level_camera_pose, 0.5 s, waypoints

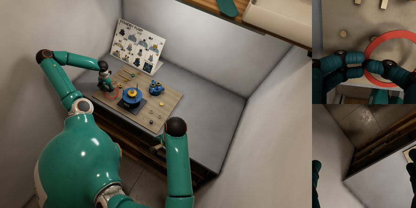R 123 786 296, 0 100 0, -49 0 87, 126, tips 0 -75 146, 12 74 147, -12 74 147. L -236 1099 856, 1 100 -1, 91 -1 -41, 1, tips 0 11 129, 12 -7 130, -12 -7 131. Base. Camera 1145, 9 82 57, 99 -11 0
R531697324500600500451500587126t500500500i500500500m500500500 L441775464501600499591499459001t500500500i500500500m500500500 B500500500

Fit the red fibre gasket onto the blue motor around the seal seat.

L453772505505600497591494459000t500497498i500503499m500502499
